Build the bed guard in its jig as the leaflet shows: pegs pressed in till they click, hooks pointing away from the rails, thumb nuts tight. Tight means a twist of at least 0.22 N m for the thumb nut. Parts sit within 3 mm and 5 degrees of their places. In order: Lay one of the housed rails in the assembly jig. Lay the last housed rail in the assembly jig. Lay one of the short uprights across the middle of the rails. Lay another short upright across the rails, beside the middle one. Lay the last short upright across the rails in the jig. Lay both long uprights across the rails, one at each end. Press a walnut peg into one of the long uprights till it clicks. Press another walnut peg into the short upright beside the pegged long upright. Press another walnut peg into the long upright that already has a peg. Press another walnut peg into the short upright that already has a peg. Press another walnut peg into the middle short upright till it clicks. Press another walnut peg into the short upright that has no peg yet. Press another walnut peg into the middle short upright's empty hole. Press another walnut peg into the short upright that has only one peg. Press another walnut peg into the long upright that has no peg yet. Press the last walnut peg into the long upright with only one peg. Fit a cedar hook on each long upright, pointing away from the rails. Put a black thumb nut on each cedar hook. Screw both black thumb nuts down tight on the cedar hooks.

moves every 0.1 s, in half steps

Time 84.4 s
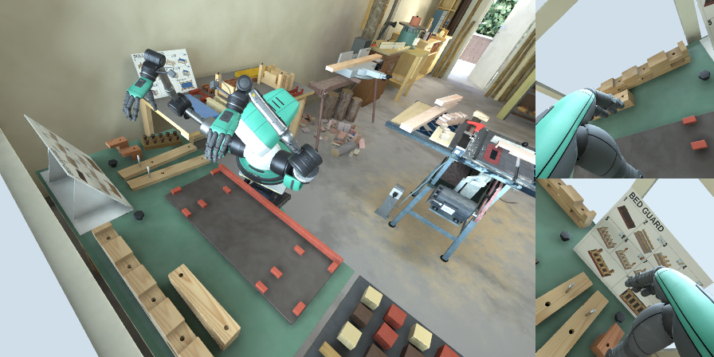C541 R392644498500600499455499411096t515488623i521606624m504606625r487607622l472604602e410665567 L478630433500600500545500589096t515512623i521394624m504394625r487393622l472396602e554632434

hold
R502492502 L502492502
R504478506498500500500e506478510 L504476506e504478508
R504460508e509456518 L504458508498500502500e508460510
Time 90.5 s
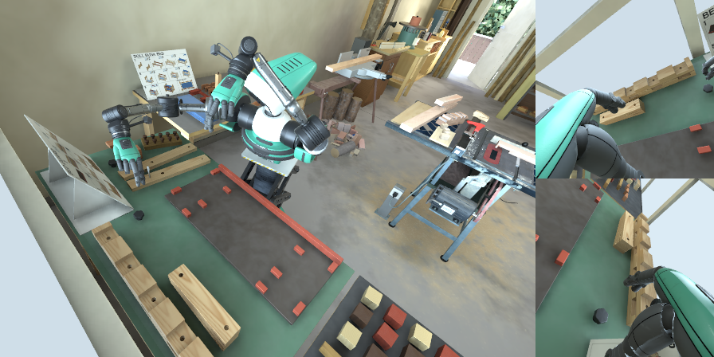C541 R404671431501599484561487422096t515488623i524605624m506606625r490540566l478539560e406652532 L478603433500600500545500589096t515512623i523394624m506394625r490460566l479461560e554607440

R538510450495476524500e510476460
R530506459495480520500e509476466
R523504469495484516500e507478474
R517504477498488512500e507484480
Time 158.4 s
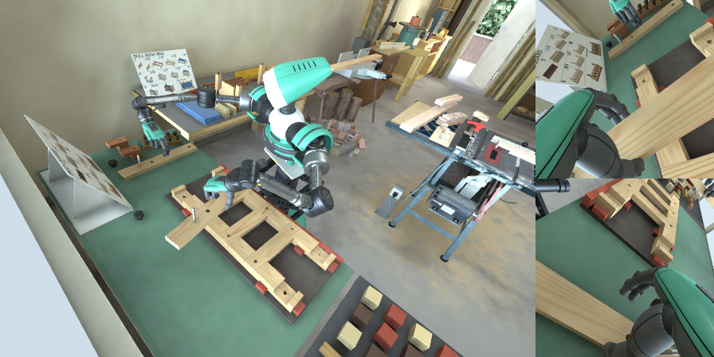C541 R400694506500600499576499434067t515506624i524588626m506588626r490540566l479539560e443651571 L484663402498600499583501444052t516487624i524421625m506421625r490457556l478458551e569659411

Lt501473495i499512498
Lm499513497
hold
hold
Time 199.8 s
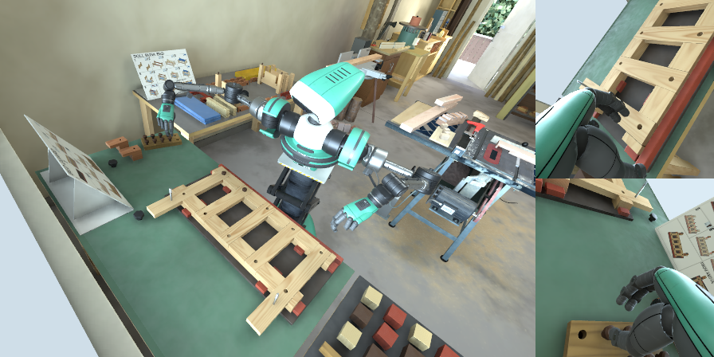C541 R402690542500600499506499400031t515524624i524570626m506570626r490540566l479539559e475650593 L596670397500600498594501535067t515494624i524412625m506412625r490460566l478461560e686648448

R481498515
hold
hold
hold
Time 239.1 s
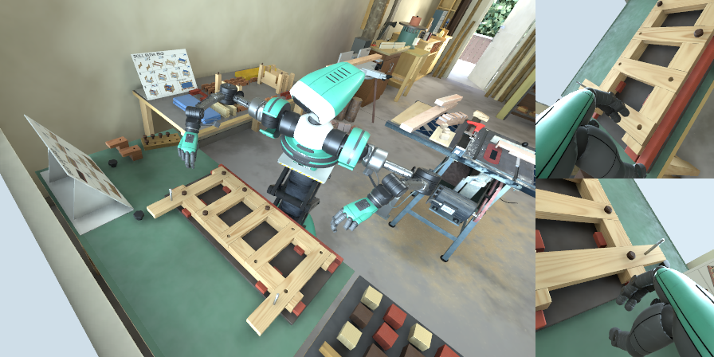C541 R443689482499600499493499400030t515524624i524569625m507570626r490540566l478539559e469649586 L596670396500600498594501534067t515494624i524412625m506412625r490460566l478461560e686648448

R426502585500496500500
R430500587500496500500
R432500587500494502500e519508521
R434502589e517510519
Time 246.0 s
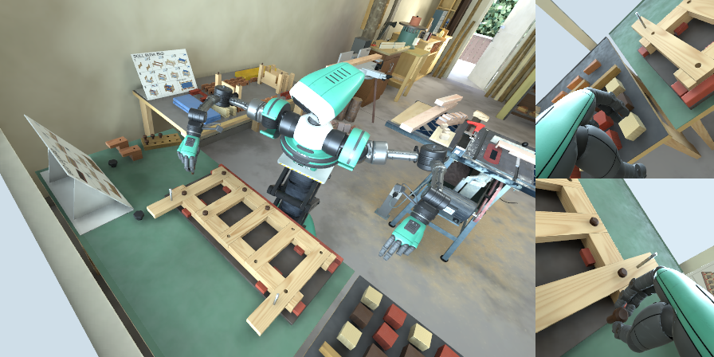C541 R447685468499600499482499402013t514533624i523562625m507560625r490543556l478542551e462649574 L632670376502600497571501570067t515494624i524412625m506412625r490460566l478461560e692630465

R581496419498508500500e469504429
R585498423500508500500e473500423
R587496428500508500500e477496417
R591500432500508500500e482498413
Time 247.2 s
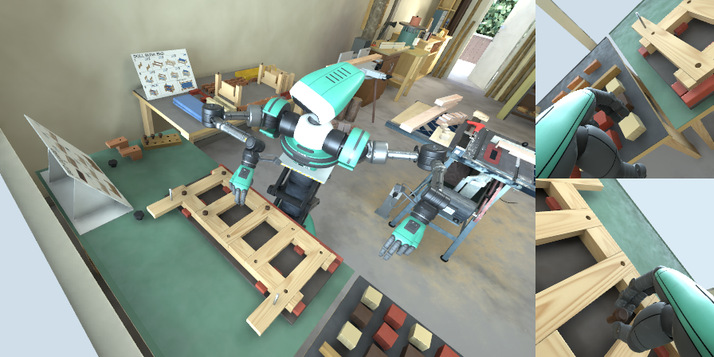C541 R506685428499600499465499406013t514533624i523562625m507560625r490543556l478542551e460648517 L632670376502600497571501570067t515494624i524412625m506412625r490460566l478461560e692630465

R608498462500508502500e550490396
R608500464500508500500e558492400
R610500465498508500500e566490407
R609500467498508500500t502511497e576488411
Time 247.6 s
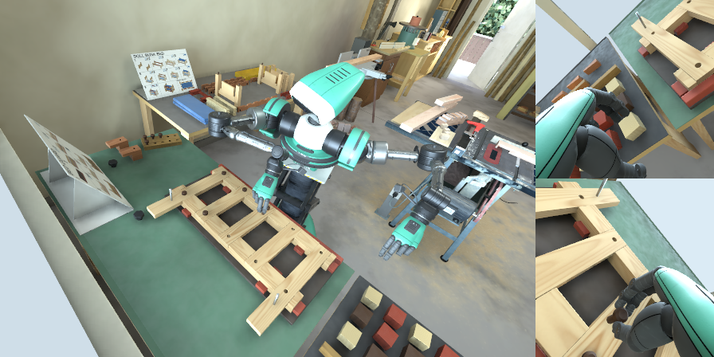C541 R525685422499600500460499408013t514533624i523562625m507560625r490543556l478542551e471646497 L632670376502600497571501570067t515494624i524412625m506412625r490460566l478461560e692630465

R609498471498508500500
R603500472500508500500
R591504476500506500500
R565508483500504500500
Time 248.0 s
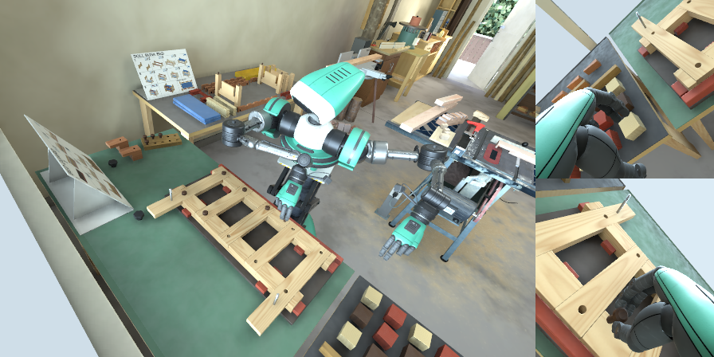C541 R549685415499600500455499411013t515533624i523562625m507560625r490543556l478542551e488645482 L632670376502600497571501570067t515494624i524412625m506412625r490460566l478461560e692630465

R538508492
R518504497498502500500
hold
hold
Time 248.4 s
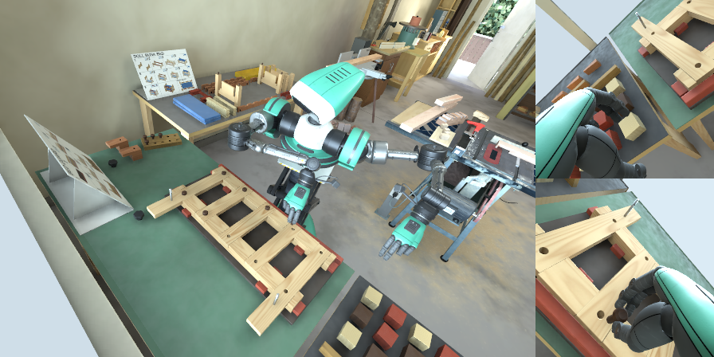C541 R554686413498600499453498412013t515533624i523562625m507560625r490543556l478542551e493645479 L632670376501600497571501570067t515494624i524412625m506412625r490460566l478461560e692630465

hold
hold
hold
R500498502
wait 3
R502506496500500498500
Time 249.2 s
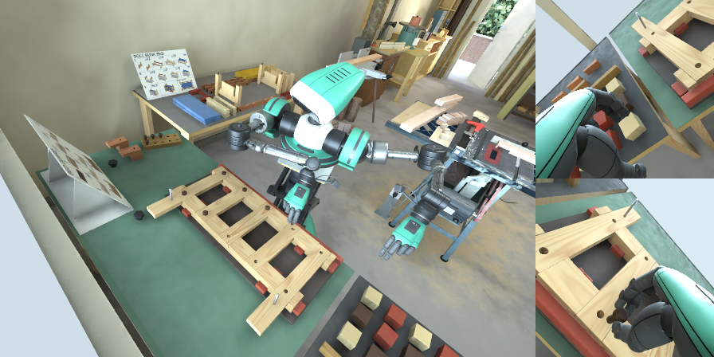C541 R554686414499600499453498412013t515533624i523562625m507560625r490543556l478542551e493645479 L632670376501600497571501570067t515494624i524412625m506412625r490460566l478461560e692630465

R506512490498500496500e502502498
R508516488498500494500
R506514488498500494500
R504512492
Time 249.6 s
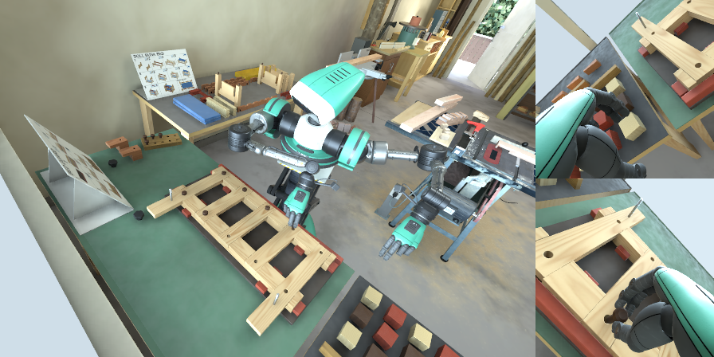C541 R556689411502600498453499412013t515533624i523562625m507560625r490543556l478542551e493646478 L632670376501600497571501570067t515494624i524412625m506412625r490460566l478461560e692630465

R500508498
R498508500
R498510500
R498512500
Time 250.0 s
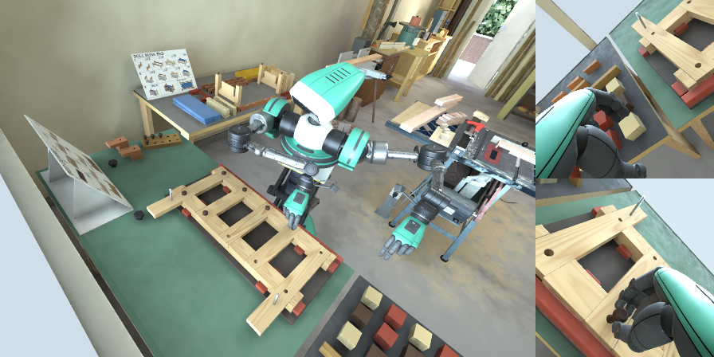C541 R556692411502600498453499412013t515533624i523562625m507560625r490543556l478542551e493648478 L632670376501600497571501570067t515494624i524412625m506412625r490460566l478461560e692630465

R500510500
hold
hold
R500500500
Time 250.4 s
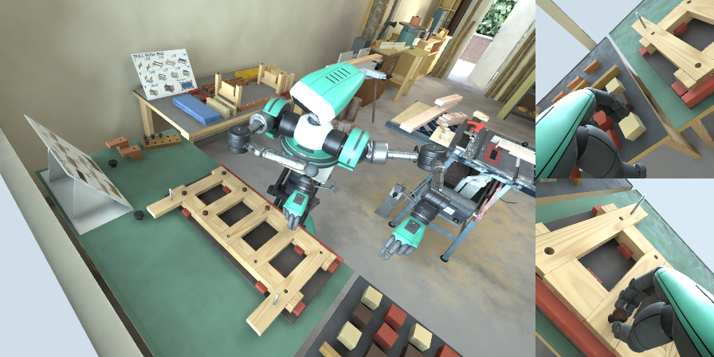C541 R556693411502600498453499412013t515533624i523562625m507560625r490543556l478542551e493648478 L632670376501600497571501570067t515494624i524412625m506412625r490460566l478461560e692630465

hold
Rt503515495i498490496m499494497
R500506500t504527489i498484494m499488494r500500501
R500510500t504526490i498485495
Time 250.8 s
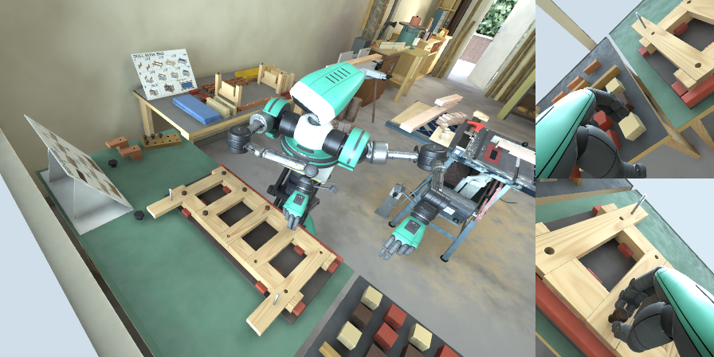C541 R556693411502600498453499412012t515533624i523562625m506559624r490543556l478542551e493648478 L632670376501600497571501570067t515494624i524412625m506412625r490460566l478461560e692630465

R500510500t501509498i499495499m500497499r500499500
Rt500499500i499501500m501502501r500500499
Rt500498500i500502500m501503501
Rt500498500i500502500m500503500
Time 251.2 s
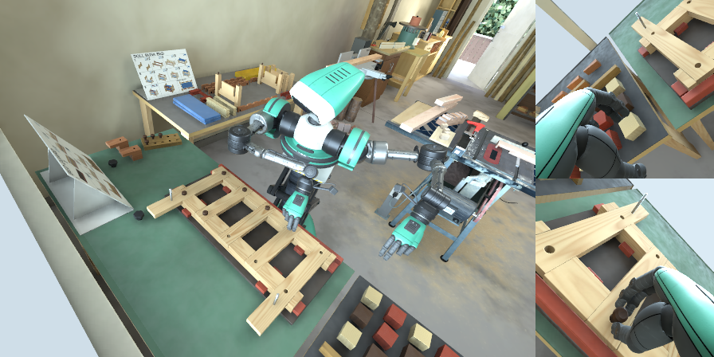C541 R556694411502600498453499412016t515531624i524564625m507561625r490543556l478542551e493649478 L632670376501600497571501570067t515494624i524412625m506412625r490460566l478461560e692630465

Rt500498500i500502500
R500496502t500498500i500502500m500502500
R500486502t500494500i500506500m500508500r500499502l500499501
R498474498i500504500r500498506l501498505
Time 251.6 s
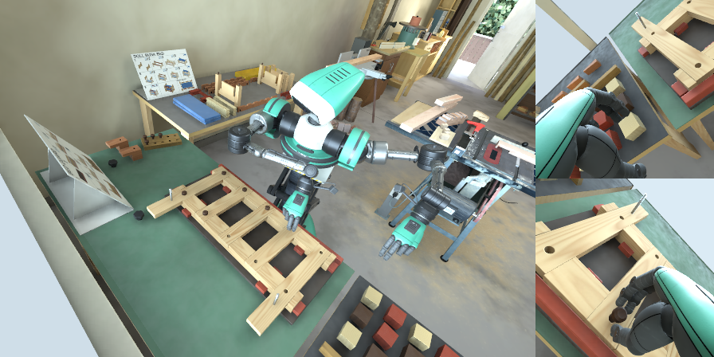C541 R556693411502600498453499412022t515529624i524567625m507564625r490542556l478542551e493649478 L632670376501600497571501570067t515494624i524412625m506412625r490460566l478461560e692630465

R495470488r500500505l500499503
R491476480502500504500t500498500m500502501r500499503l501499506
R489488474504500506500r500500502
R489500474r500500502l501499504
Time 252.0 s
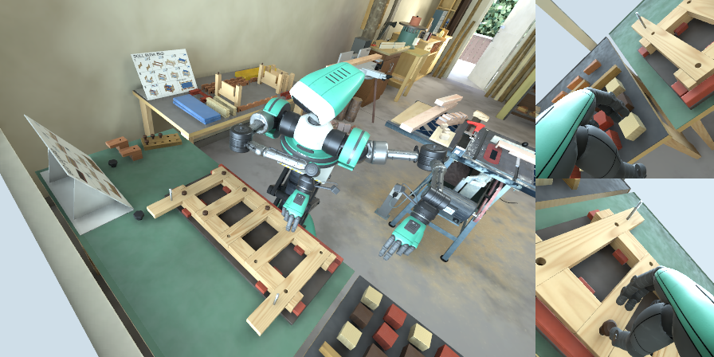C541 R554689406500600500453500412030t515524624i523569625m506570625r490541562l479540558e495647477 L632670376501600497571501570067t515494624i524412625m506412625r490460566l478461560e692630465

R491514482502500502500r500500502
R494524494500500502500r500500502e502504500
R498530500r500500502e500506500
R500534502r500500502e498510500
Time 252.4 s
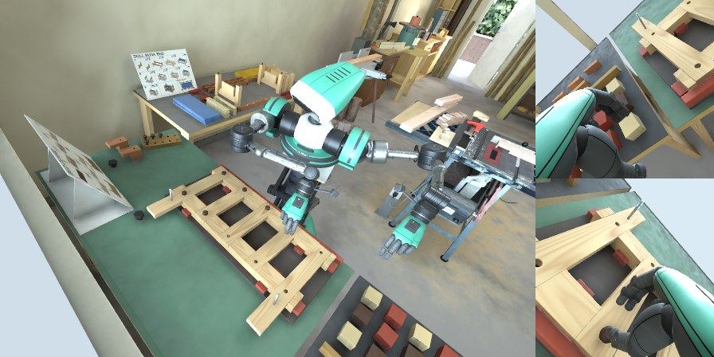C541 R553691405499600500453499411032t514523624i523569625m506570626r490541564l479539559e495647477 L632670377501600497571501570067t515494624i524412625m506412625r490460566l478461560e692629465

R498538500
R498534498t501501501r500499501
R498524498
Rt502502501
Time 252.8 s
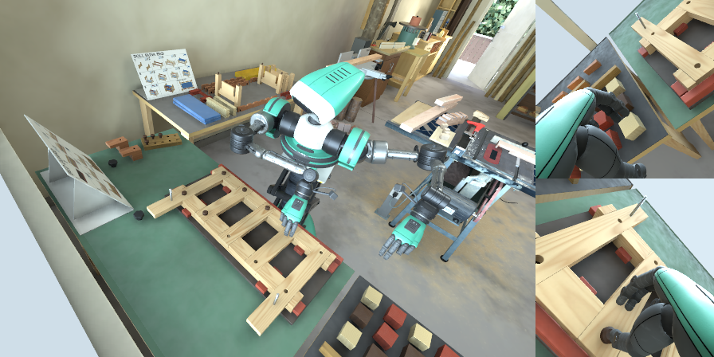C541 R553693405500600500453500412032t514522624i523569625m506570626r490540566l479539559e495648477 L632670377501600497571501570067t515494624i524412625m506412625r490460566l478461560e692630465

hold
Rt503502501
L496502498
R498516498 L486500503
R496506500t504503500 L469500513
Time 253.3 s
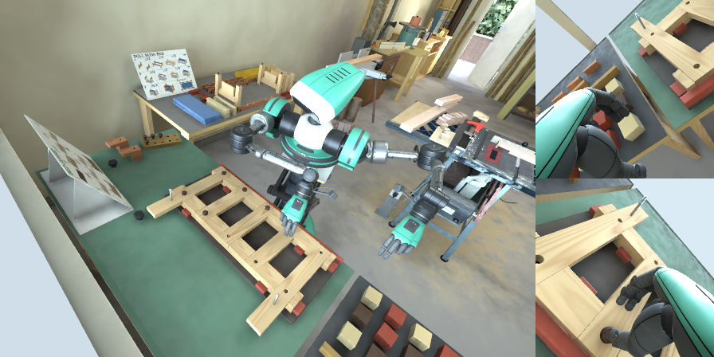C541 R553693405500600500453500412032t514523625i523569625m506570626r490540566l479539559e495648477 L632670377501600497571501570067t515494624i524412625m506412625r490460566l478461560e692630465

R488492503 L445500528
R474476511498498502500 L426500541
R447470524t500501499 L414498550
R424478537498498500500t498499500e430490547 L414498550
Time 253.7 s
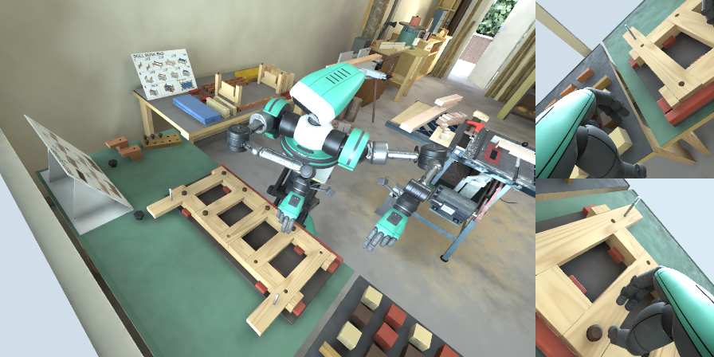C541 R548689407499600500454500411029t517526625i523569625m506570626r490540566l479539559e490647480 L618670384502600497571501570067t515494624i524412625m506412625r490460566l478461560e691629464

R406492544500496500500e417496563 L432498539
R400498546500496500500e417500573 L455500524
R400502548500496500500e421506581 L480500511
R400502550500496500500e426506587 L494500506
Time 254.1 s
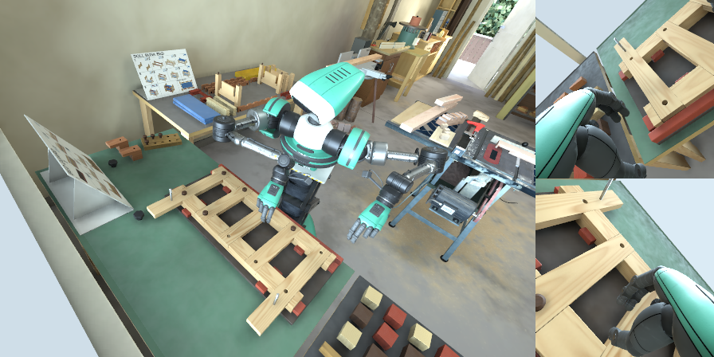C541 R528689416499600499456499410030t515524625i523569625m506570626r490540566l479539559e473647494 L607670390502600497571501570067t515494624i524412625m506412625r490460566l478461560e690630461

R400500552502496500500e434506591
R400500552502496500500e442506596
R400500552502496500500e452506598
R402500554500496500500e458506606
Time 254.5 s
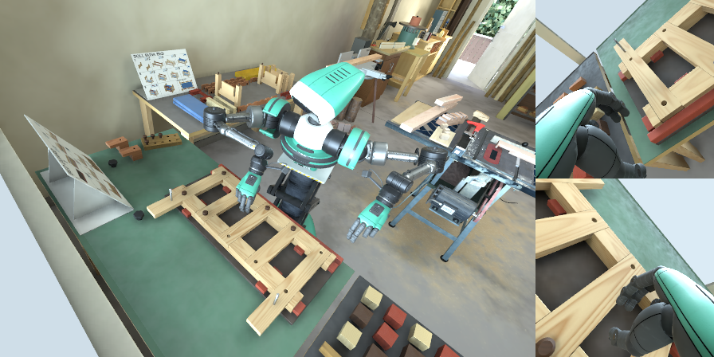C541 R507689427499600499459499409030t515524625i523569625m506570626r490540566l479539559e461648514 L607670390501600497571501570067t515494624i524412625m506412625r490460566l478461560e690630461

R404500556500496500500e468504607
R403502560
R403500560502496500500 L500500500
R405500562
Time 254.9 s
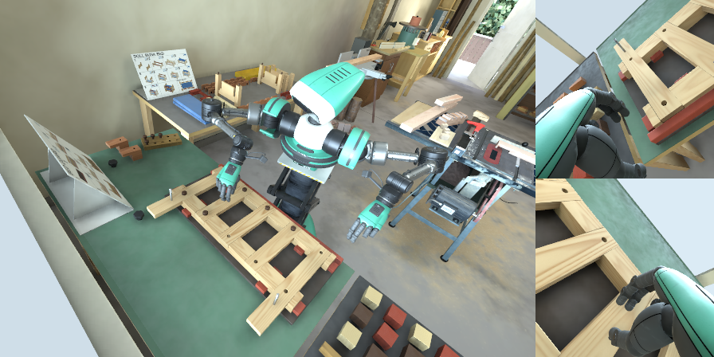C541 R487689439499600499462499408030t515524625i523569625m506570626r490540566l479539559e455649536 L607670390501600497571501570067t515494624i524412625m506412625r490460566l478461560e690630461

R407500564500496500500
R409502566500496500500
R411500568500496500500
R413500570500496500500
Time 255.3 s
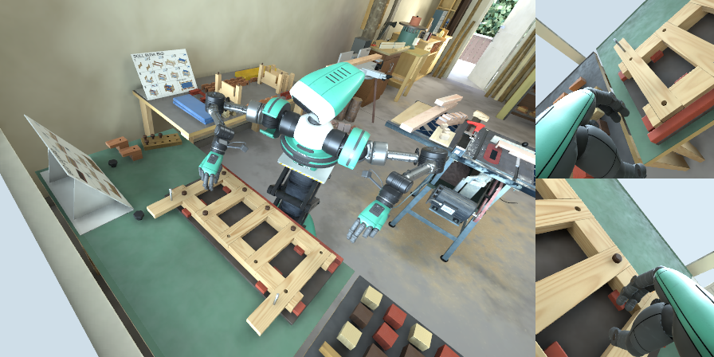C541 R471689450499600499464499407030t515524625i523569625m506570626r490540566l479539559e457650558 L607670390501600497571501570067t515494624i524412625m506412625r490460566l478461560e690630461

R413502572
R415500575502496500500
R417500577502496500500
R419500577500496500500
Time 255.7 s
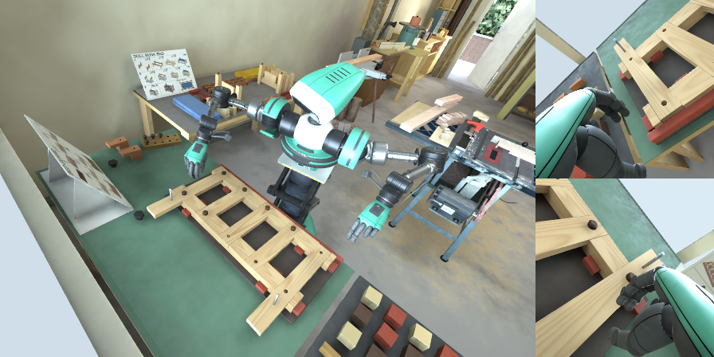C541 R451689467499600499467499406030t515524625i523569625m506570626r490540566l479539559e463649575 L607670390501600497571501570067t515494624i524412625m506412625r490460566l478461560e690630461

R421500579500496500500e532502557
R423500581e534506553
R424502583500496500500
R424502585
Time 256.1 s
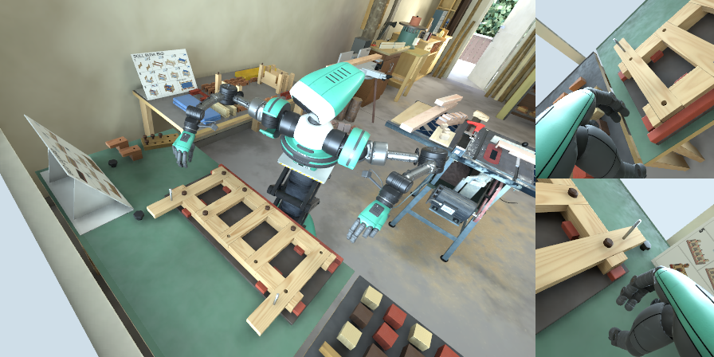C541 R435689484499600499469499405030t515524625i523569625m506570626r490540566l479539559e470649586 L607670390501600497571501570067t515494624i524412625m506412625r490460566l478461560e690630461

R426500585500496500500
R428500587502496500500
R430502589502496500500e517508519
R430500589
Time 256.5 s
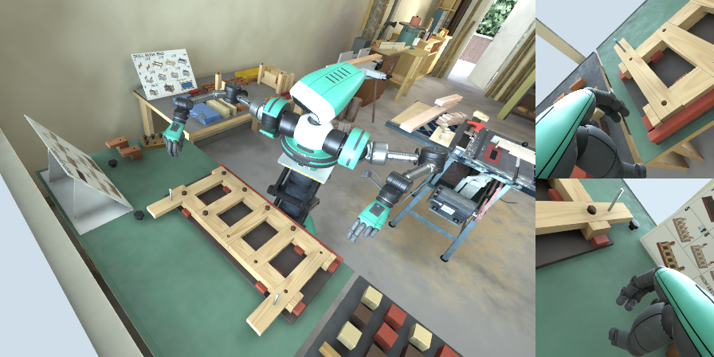C541 R420690502499600499472499404030t515524625i523569625m506570626r490540566l479539559e475650592 L607670390501600497571501570067t515494624i524412625m506412625r490460566l478461560e690630461

R432500589500496500500
R432500589500496500500
R434502591500496500500
R434500591502496500500
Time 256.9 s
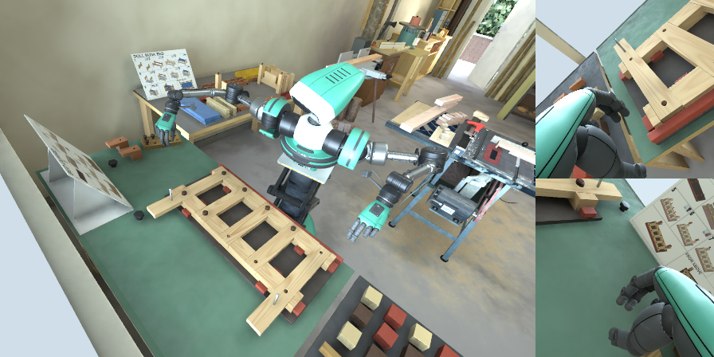C541 R408690518499600499474498403030t515524625i523569625m506570626r490540566l479539559e476651594 L607670390501600497571501570067t515494624i524412625m506412625r490460566l478461560e690630461

R436500591
R436500589500496500500
R438500588
R445500582
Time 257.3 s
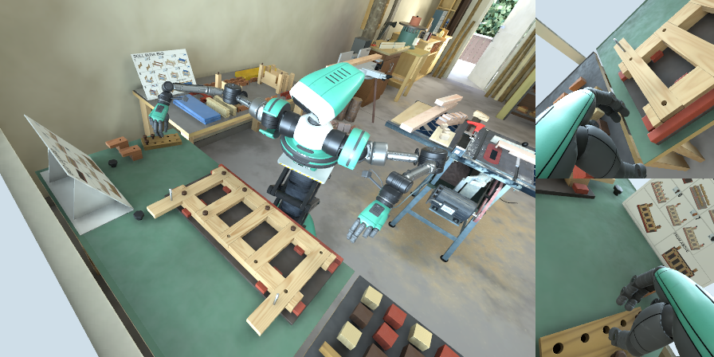C541 R393690539500600498477498403030t515524625i523569625m506570626r490540566l479539559e473651591 L607670390501600497571501570067t515494624i524412625m506412625r490460566l478461560e690630461

R457500562502498502500
R472500541
R485500519
hold
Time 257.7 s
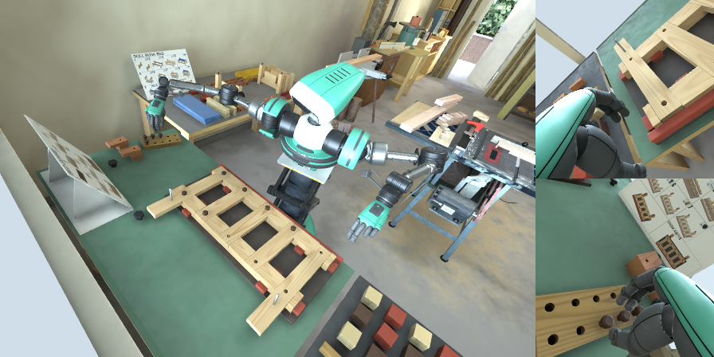C541 R387690549499600499478498402030t515524625i523569625m506570626r490540566l479539559e470650587 L607670390501600497571501570067t515494624i524412625m506412625r490460566l478461560e690630461

hold
hold
hold
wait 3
R500512498
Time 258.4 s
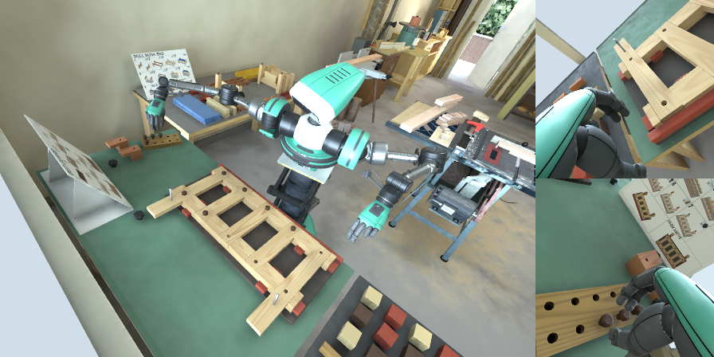C541 R386690549499600499478499402030t515524625i523569625m506570626r490540566l479539559e470650587 L607670390501600497571501570067t515494624i524412625m506412625r490460566l478461560e690630461

R500528498
R500538500
R500540500
R500534500
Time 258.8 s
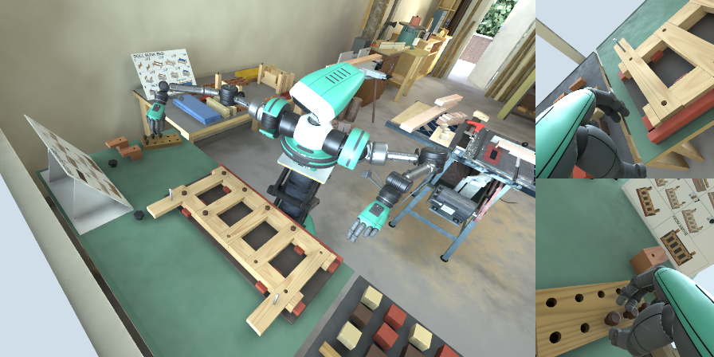C541 R386697548499600499478499402030t515524625i523569625m506570626r490540566l479539559e470651587 L607670390501600497571501570067t515494624i524412625m506412625r490460566l478461560e690630461

R500524500
R500512500
hold
hold
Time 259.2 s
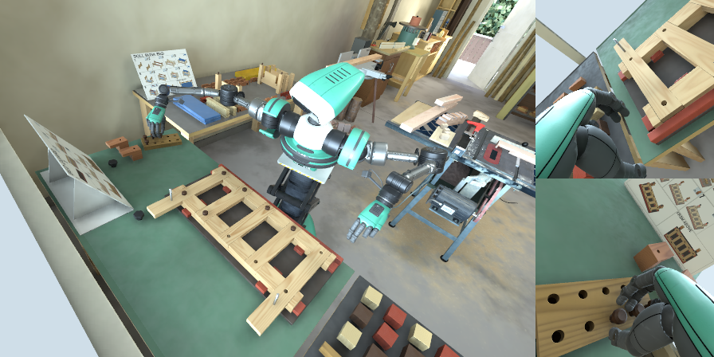C541 R386700548499600499478499402030t515524625i523569625m506570626r490540566l479539559e470651587 L607670390501600497571501570067t515494624i524412625m506412625r490460566l478461560e690630461

Rt500504500i500498500m500497500
Rt500510500i500492500m500491500
Rt500511500i500489500m500488500
Rt500506499i500493500m500494499
Rt500502499i500499500m500498499
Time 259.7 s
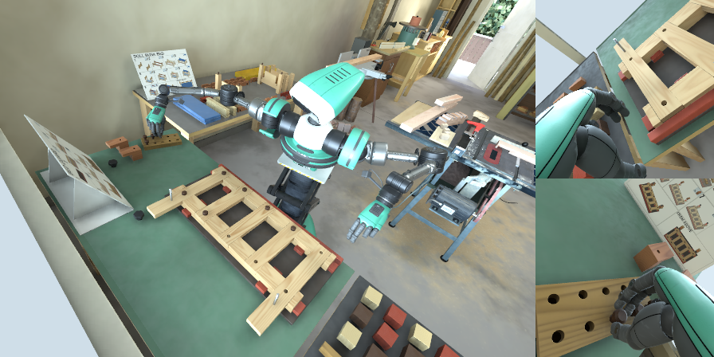C541 R386700548499600499478499402015t515531625i524561626m506561626r490540566l479539559e470651587 L607670390501600497571501570067t515494624i524412625m506412625r490460566l478461560e690630461

Rt500508497i500499499m500498498r500500499
Rt501513496i499496498m500495498r500500497l500500498
Rt501516495i499493497m499493497
Rt501514496r500500497l501500497
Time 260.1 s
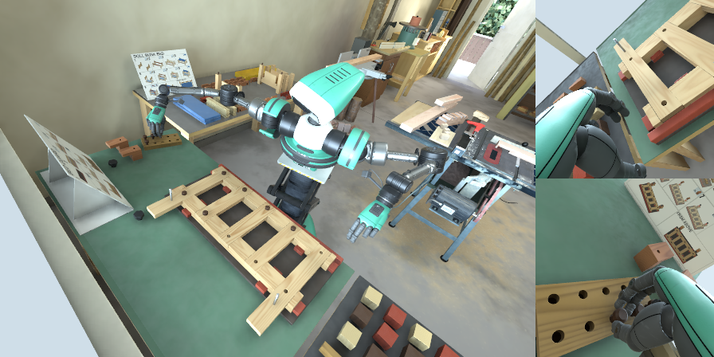C541 R386700548499600499478499402014t515533624i524562625m507561625r490540564l479539558e470651587 L607670390501600497571501570067t515494624i524412625m506412625r490460566l478461560e690630461

Ri499493498r500500497
Rl501501498
Rr500500497l500500498
hold
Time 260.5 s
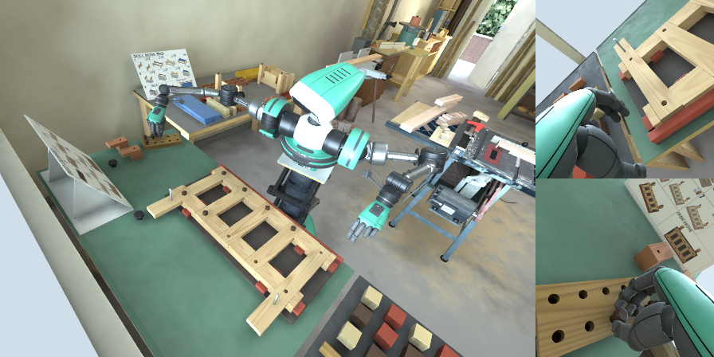C541 R386700548499600499478499402013t515534624i524562625m506561625r490540560l479540555e470651587 L607670390501600497571501570067t515494624i524412625m506412625r490460566l478461560e690630461

Rr500501497l500500498
hold
Rr500501498l500501498
R500494500
R502484500r500501498l500501498
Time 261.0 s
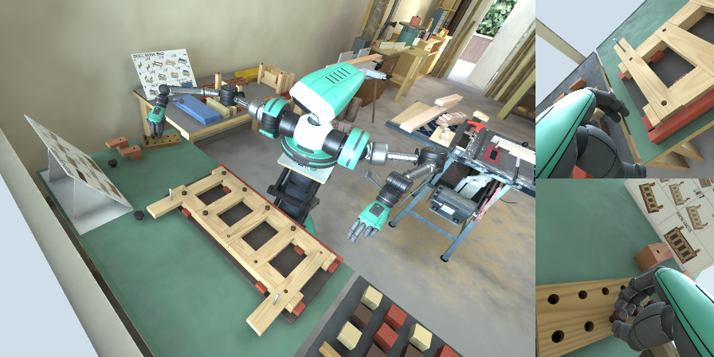C541 R386700548499600499478499402013t515534624i524562625m506561625r490541557l478540552e470651587 L607670390501600497571501570067t515494624i524412625m506412625r490460566l478461560e690630461

R504470496
R508460488e500504504
R523460467r499502499l500501500
R536466447
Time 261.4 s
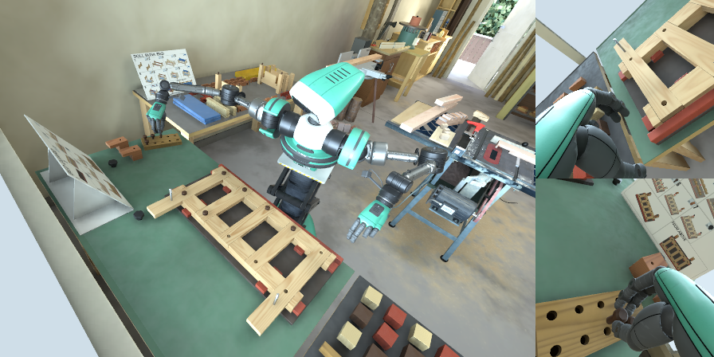C541 R390692544499600499478499402013t515534624i524562625m506561625r490543556l478541551e471651589 L607670390501600497571501570067t515494624i524412625m506412625r490460566l478461560e690630461

R551480426
R560488414
R566492409
R566492409
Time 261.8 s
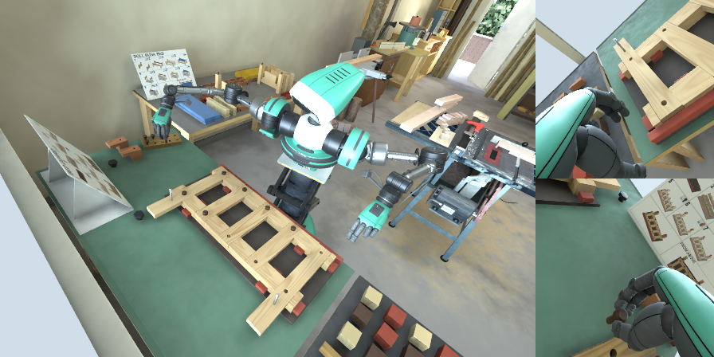C541 R402690526498600500478499402013t515534624i524562625m506561625r490543556l478542551e475651593 L607670390501600497571501570067t515494624i524412625m506412625r490460566l478461560e690630461

R564492407
R564492407e498502498
R564494409
R564492409
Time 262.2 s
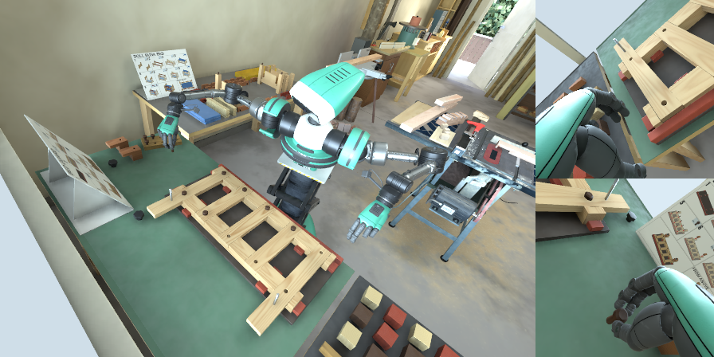C541 R415688507499600499478499403013t515534624i524562625m506561625r490543556l478542551e475651593 L607670390501600497571501570067t515494624i524412625m506412625r490460566l478461560e690630461

R564492409
R564492407
R564494409
R564492409
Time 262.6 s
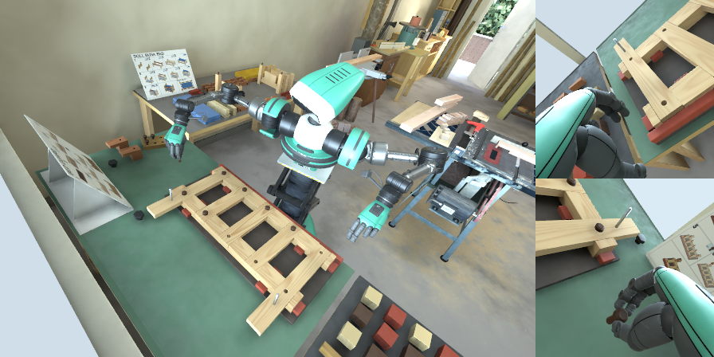C541 R426687491499600499478499402013t515534624i524562625m506561625r490543556l478542551e470649587 L607670390501600497571501570067t515494624i524412625m506412625r490460566l478461560e690630461

R566492409
R566492409
R564492409i498492498
R564492409
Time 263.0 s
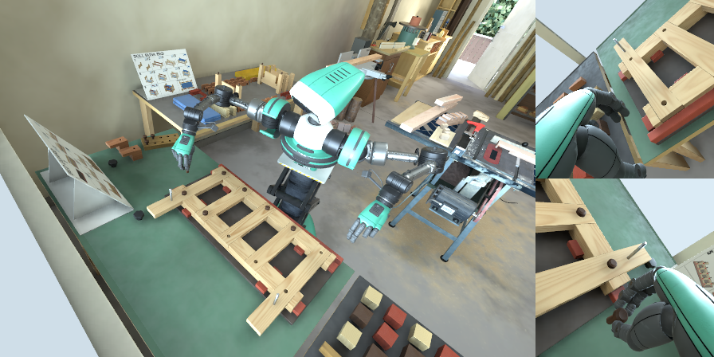C541 R440686472499600500478499402013t515534624i524562625m506561625r490543556l478542551e464649577 L607670390501600497571501570067t515494624i524412625m506412625r490460566l478461560e690630461

R564494407
R566496407
R564496409e474496415
R564498409e480492415
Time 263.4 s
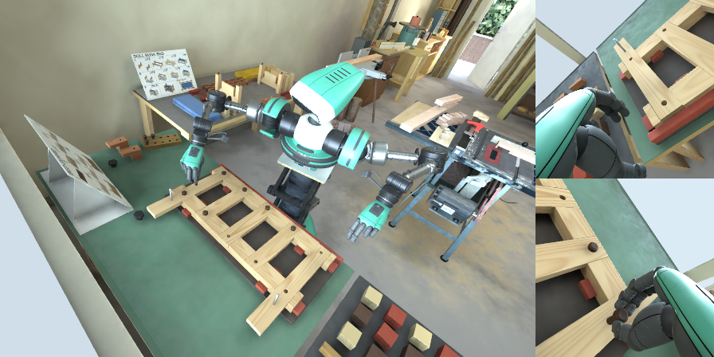C541 R454685450499600500478500402013t515534624i523562625m506561625r490543556l478542551e457650560 L607670390502600497571501570067t515494624i524412625m506412625r490460566l478461560e690630461

R564498409e484494407
R566502409e490496404
R566500409
R564496407
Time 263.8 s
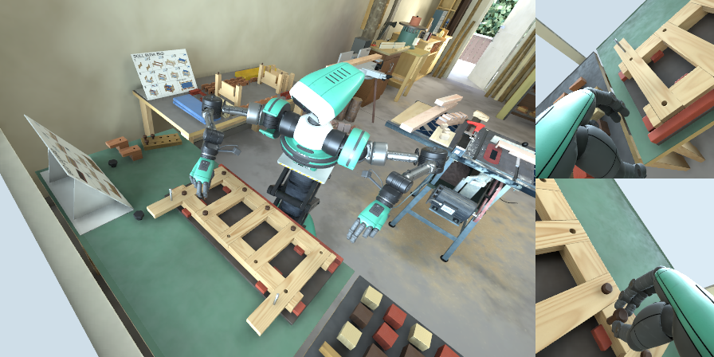C541 R468684431499600500478499402013t515534624i523562625m506561625r490543556l478542551e455648540 L607670390502600497571501570067t515494624i524412625m506412625r490460566l478461560e690630461

R564500409
R564500409
R566500409
R564500411e534492403
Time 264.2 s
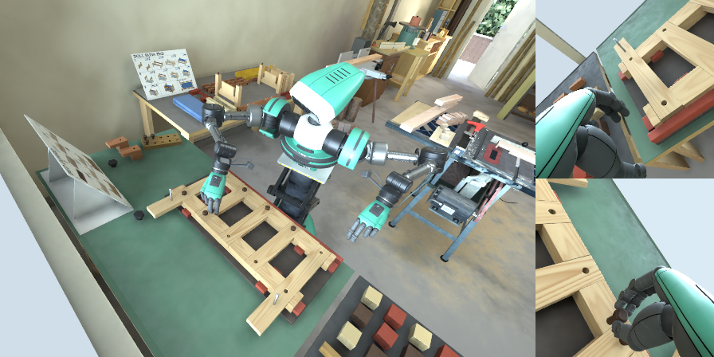C541 R481685412500600500478500402013t515534624i523562625m506561625r490543556l478542551e459648519 L607670390502600497571501570067t515494624i524412625m506412625r490460566l478461560e690630461

R560502414e538490413
R553502424
R538508446
R521508469
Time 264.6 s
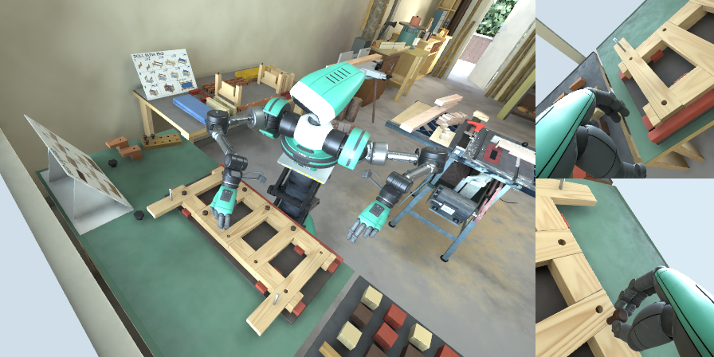C541 R491685399499600500478500402013t515534624i523562625m506561625r490543556l478542551e467647503 L607670390501600497571501570067t515494624i524412625m506412625r490460566l478461560e690630461

R506506488
hold
R500498500
hold
R500500498
